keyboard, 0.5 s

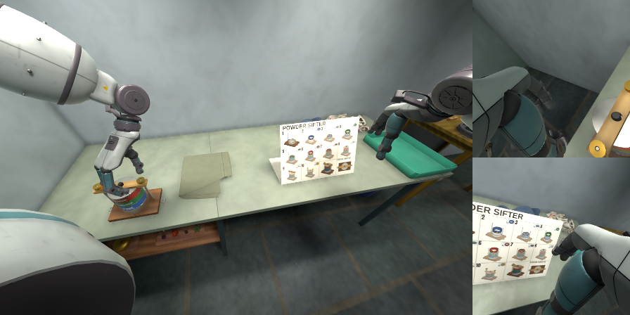R 475 332 414, 0 100 0, 42 0 91, 119, tips 21 -14 152, 30 130 154, 6 130 155. L -353 417 323, 1 100 0, 30 0 95, 60, tips 22 -18 153, 30 -98 155, 6 -98 154. Base. Head 25 45. Camera 671, 0 70 71, 100 0 0

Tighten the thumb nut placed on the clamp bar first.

L> d1 s3 q2 x1
